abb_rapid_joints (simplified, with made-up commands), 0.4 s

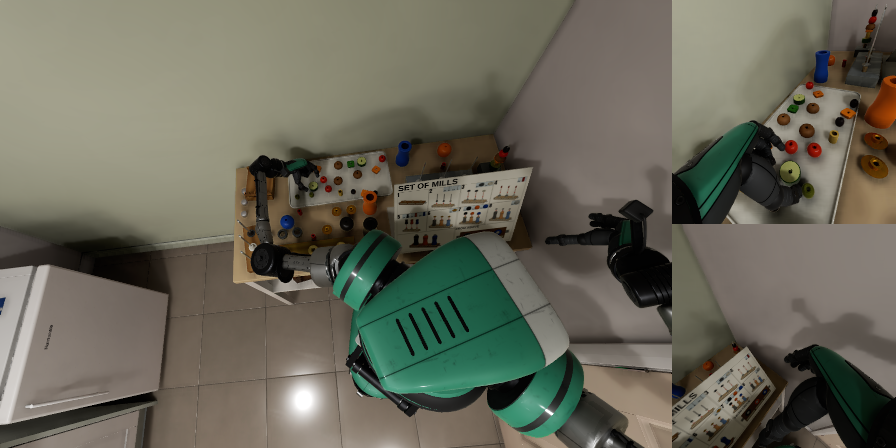R joints 23 133 38 129 130 -65 99, 328 -108 439, 16 52 -84, 87 -47 -13, 96, tips 15 -12 123, 21 106 124, 4 106 125, -13 107 122, -28 104 102. L joints -43 49 63 82 106 -80 -35, 247 605 47, 1 -46 -89, -100 -3 0, 36, tips 15 -11 124, 15 -82 125, 6 -43 74, -10 -40 66, -21 -39 60. Torso joints 274. Base. Camera -104 110 1070, 24 28 -93, 59 -80 -9
T_ROB_R: MoveAbsJ [23.4,133.4,38.0,129.2,130.4,-65.0,98.9], v10, fine, tool0;
T_ROB_R: g_MoveTo 96.0;
T_ROB_R: Set_thumb [15.0,-12.0,123.1];
T_ROB_R: Set_index [21.1,105.6,124.2];
T_ROB_R: Set_middle [4.0,106.3,125.3];
T_ROB_R: Set_ring [-12.5,106.7,121.6];
T_ROB_R: Set_little [-28.2,104.4,102.2];
T_ROB_L: MoveAbsJ [-42.6,49.3,63.1,81.6,106.3,-80.2,-35.1], v10, fine, tool0;
T_ROB_L: g_MoveTo 36.3;
T_ROB_L: Set_thumb [15.4,-11.4,124.3];
T_ROB_L: Set_index [15.3,-82.2,125.1];
T_ROB_L: Set_middle [6.0,-43.1,74.0];
T_ROB_L: Set_ring [-10.0,-40.2,66.4];
T_ROB_L: Set_little [-21.1,-38.8,60.0];
Set_torso [274.4];
Set_base [0.0,0.0,0.0];

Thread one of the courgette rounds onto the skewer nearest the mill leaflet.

T_ROB_R: Set_thumb [14.9,-12.0,123.1];
T_ROB_L: MoveAbsJ [-42.2,49.8,62.2,80.7,106.6,-80.6,-36.3], v10, fine, tool0;
T_ROB_L: g_MoveTo 31.6;
T_ROB_L: Set_thumb [15.4,-16.4,124.3];
T_ROB_L: Set_index [15.3,-77.2,125.1];
T_ROB_L: Set_middle [6.0,-43.2,74.1];
T_ROB_L: Set_ring [-10.0,-40.3,66.3];
T_ROB_L: Set_little [-20.7,-38.7,60.0];
Set_base [0.1,-0.1,0.0];
